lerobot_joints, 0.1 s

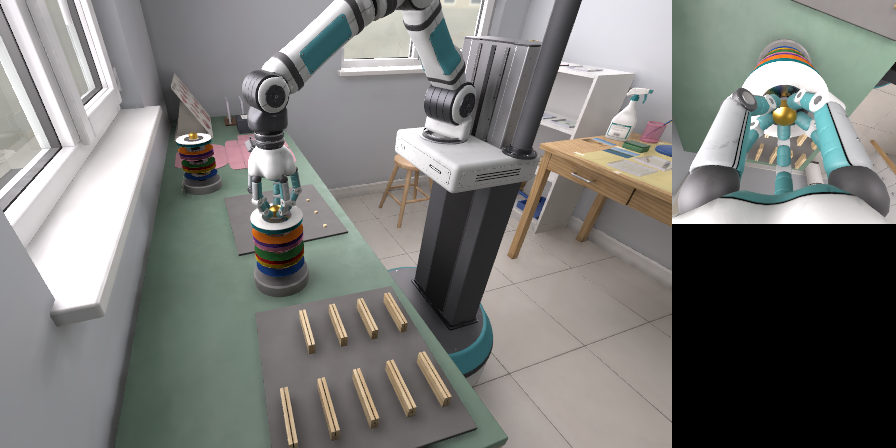R joints -18 33 89 0 57 -126, 621 183 215, 0 -1 -100, -81 59 -1, 26, tips 0 -20 147, 19 -7 147, 12 17 147, -12 17 147, -19 -6 147. Torso joints 650. Base. Camera 720 864 606, -29 -79 -54, -94 33 2
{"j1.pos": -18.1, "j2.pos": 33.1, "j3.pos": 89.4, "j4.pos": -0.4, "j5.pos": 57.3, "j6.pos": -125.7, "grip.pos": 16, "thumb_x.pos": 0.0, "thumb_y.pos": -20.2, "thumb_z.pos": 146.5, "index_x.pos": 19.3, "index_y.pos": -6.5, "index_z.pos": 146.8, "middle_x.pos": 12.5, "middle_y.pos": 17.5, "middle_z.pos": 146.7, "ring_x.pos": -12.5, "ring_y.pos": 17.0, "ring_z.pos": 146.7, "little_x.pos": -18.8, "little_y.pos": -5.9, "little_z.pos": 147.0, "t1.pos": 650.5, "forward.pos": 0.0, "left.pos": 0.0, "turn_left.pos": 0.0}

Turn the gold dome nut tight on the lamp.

{"j1.pos": -18.1, "j2.pos": 33.0, "j3.pos": 89.5, "j4.pos": -0.4, "j5.pos": 57.3, "j6.pos": -125.6, "grip.pos": 6, "thumb_x.pos": 0.0, "thumb_y.pos": -5.2, "thumb_z.pos": 138.5, "index_x.pos": -1.7, "index_y.pos": 0.5, "index_z.pos": 133.8, "middle_x.pos": 0.5, "middle_y.pos": 0.5, "middle_z.pos": 134.7, "ring_x.pos": 0.5, "ring_y.pos": 0.0, "ring_z.pos": 134.7, "little_x.pos": 2.2, "little_y.pos": 1.1, "little_z.pos": 134.0, "t1.pos": 650.5, "forward.pos": 0.0, "left.pos": 0.2, "turn_left.pos": 0.0}
